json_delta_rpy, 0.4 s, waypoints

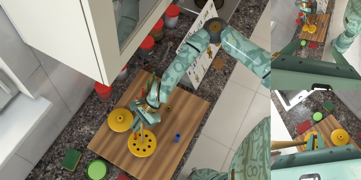R 533 -142 282, 42 44 -79, 70 -71 -2, 10. L 403 261 511, 7 -74 -67, -88 27 -39, 110. Camera 441 228 1325, 10 -46 -88, -99 -14 -3

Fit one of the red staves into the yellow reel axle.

{"right": {"position": {"x": 0.2, "y": 0.5, "z": -3.2}, "rotation": {"roll": -0.1, "pitch": -0.2, "yaw": -0.2}, "grip": 0.00}, "left": {"position": {"x": 0.1, "y": 0.1, "z": -0.1}}}
